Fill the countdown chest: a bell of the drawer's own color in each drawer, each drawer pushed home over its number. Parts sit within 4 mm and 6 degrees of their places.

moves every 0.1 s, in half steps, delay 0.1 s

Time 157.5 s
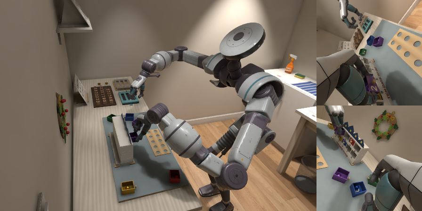C530 R469691595490599489434485426018t524532633i525585635m509555592e556641714 L478695494458590487532501405026t522474653i522411655m509445579e591693424

L489500496
L489500496
L490500497
L490500497
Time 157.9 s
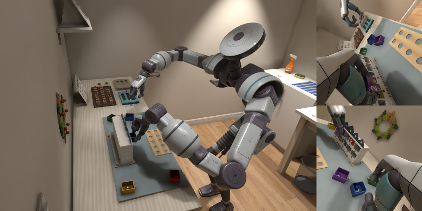C530 R469691595490599489434485426018t524532633i525585635m509555592e556641714 L475695493458590487532501405026t522474653i522411655m509445579e589693424

L492500498
hold
hold
hold
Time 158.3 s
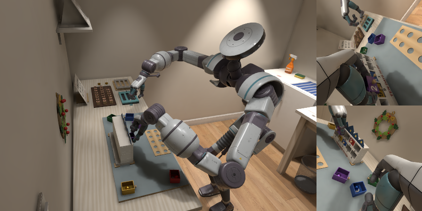C530 R469691595490599489434485426018t524532633i525585635m509555592e556641714 L474695493458590487532501405026t522474653i522411655m509445579e588693425

L498500499t501491499i501510499
Lt499500500i500501500
Lt500501500i500499500
hold
Lt500500499i500499500
Lt500501500
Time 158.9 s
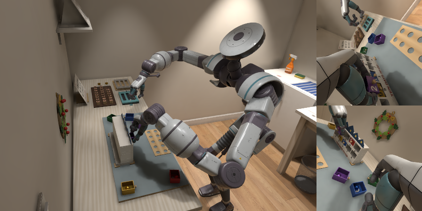C530 R469691595490599489434485426018t524532633i525585635m509555592e556641714 L473695493458590487532501405030t521476653i522408655m509445579e588693425

L508500502t500505500i499496500m500500501
L519500506500498500500t500506500i499494499m500501506
L530500505t500504500m500500507
L537500503500496500500t500501500i500498500m500500507
L539500498499492502500m500500507
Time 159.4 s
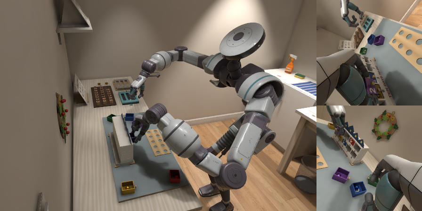C530 R469691595490599489434485426018t524532633i525585635m509555592e556641714 L477695494458590486532501405037t521481653i521403654m509445584e590693424

L538502491497488503500m500501506
L535504484496484505500i500501500m500500505
L527502475496482507500
L519502474496484507500m500500501
